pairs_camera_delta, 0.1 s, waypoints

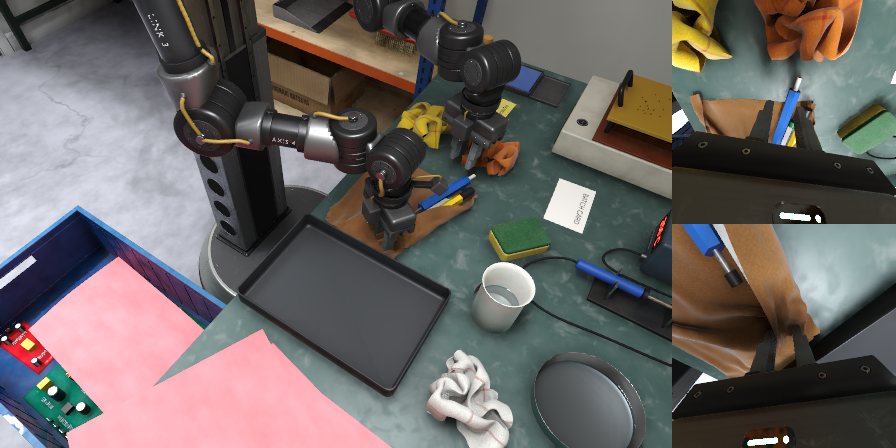R 92 25 897, 0 61 79, 38 73 -56, 23. L 254 -133 947, 0 61 79, 65 61 -46, 29. Base. Camera 741, 0 -61 -79

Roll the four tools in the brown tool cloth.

R: position x=+0 y=-1 z=+0 rotation rx=+0.0 ry=+0.4 rz=-0.3 grip=-6 | L: position x=+0 y=+0 z=+0 rotation rx=+0.0 ry=-0.2 rz=-0.3 | base forward=+0 left=+0 turn_left=+0.0
